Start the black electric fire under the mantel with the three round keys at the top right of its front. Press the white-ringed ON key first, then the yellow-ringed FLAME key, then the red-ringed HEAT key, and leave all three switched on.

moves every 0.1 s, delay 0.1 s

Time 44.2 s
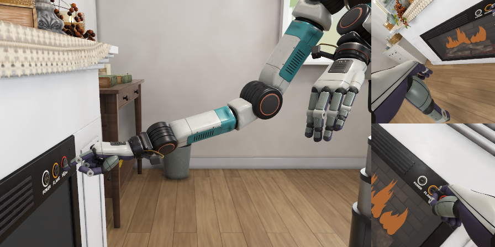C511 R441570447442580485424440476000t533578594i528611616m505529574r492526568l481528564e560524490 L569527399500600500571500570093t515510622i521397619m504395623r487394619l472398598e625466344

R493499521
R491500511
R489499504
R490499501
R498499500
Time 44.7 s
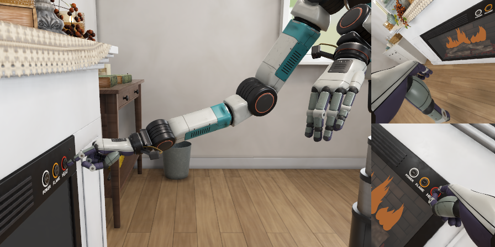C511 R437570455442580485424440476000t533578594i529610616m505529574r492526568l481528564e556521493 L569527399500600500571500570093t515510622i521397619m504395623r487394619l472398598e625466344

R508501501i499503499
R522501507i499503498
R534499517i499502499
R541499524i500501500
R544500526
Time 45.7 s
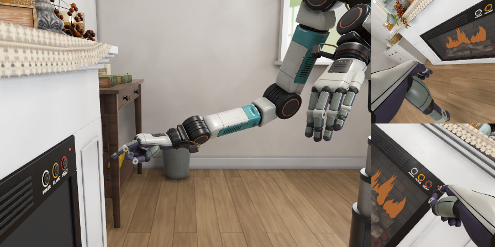C511 R465570470442580485424440476000t533578594i529610615m505529574r492526568l481528564e584527514 L569527399500600500571500570093t515510622i521397619m504395623r487394619l472398598e625466344

hold
hold
Rt500498503m500500501
Rt498481517i497498502m500504512r499500507l501500502
Rt492451529i495496503m499527540r498512534l499505518
Rt489435526i493494503m499556547r496540551l494525537
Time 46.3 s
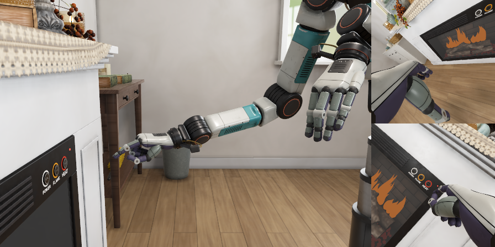C511 R465570470442580485424440476000t532569604i527609616m505530581r492526572l481528565e584527514 L569527399500600500571500570093t515510622i521397619m504395623r487394619l472398598e625466344

Rt488438513i495495502m499562534r496572542l491559536
Rt488453500m499551512r497567519l492566517
Rm500527501r500538502l496545500
Rm500514499r500513498l500518494
Rt498495499r500507498l500509496
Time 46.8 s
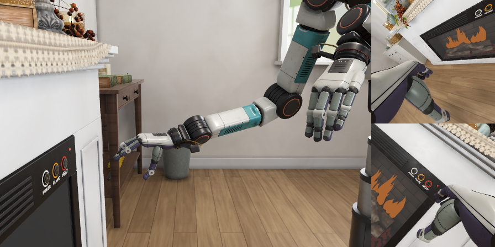C511 R465570470442580485424440476093t516493622i521604619m504601624r487600621l471595602e584527514 L569527399500600500571500570093t515510622i521397619m504395623r487394619l472398598e625466344

hold
Rl500503498
Rr500501500l500501499
hold
hold
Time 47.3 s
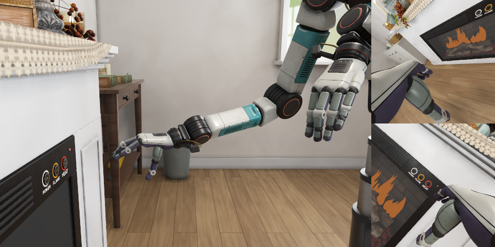C511 R465570470442580485424440476093t515490622i521604619m504605623r487606619l472601598e584527514 L569527399500600500571500570093t515510622i521397619m504395623r487394619l472398598e625466344

hold
hold
hold
hold
hold
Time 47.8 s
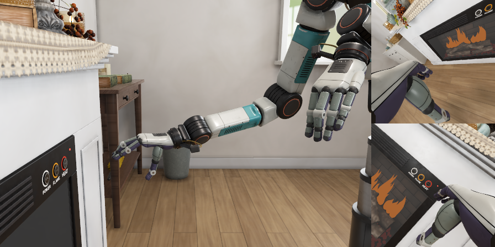C511 R465570470442580485424440476093t515490622i521604619m504605623r487606620l471601598e584527514 L569527399500600500571500570093t515510622i521397619m504395623r487394619l472398598e625466344

hold
hold
